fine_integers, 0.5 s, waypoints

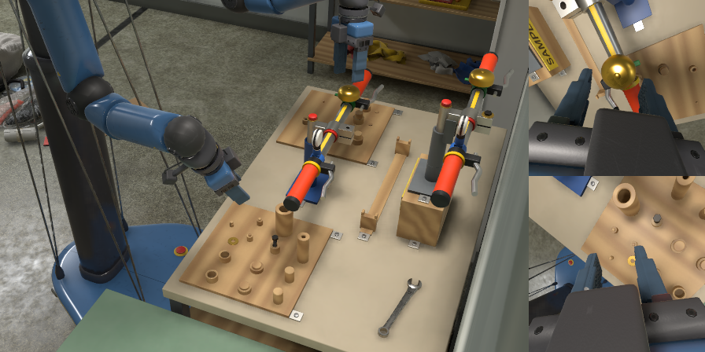R 518 -258 159, 22 47 -86, 71 -68 -19, 42. L 630 112 259, 6 -20 -98, -81 56 -17, 58. Base. Camera 1016 -1218 1088, -32 70 -64, 91 40 -1
51829,-25803,15948,-25262,-9963,-5462,4190,63040,11209,25944,14192,-27418,3218,5803,0,0,0

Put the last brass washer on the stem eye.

50593,-25954,6512,-25338,-17797,-873,4190,61778,11638,29006,20079,-19840,6692,5803,-4,4,-3
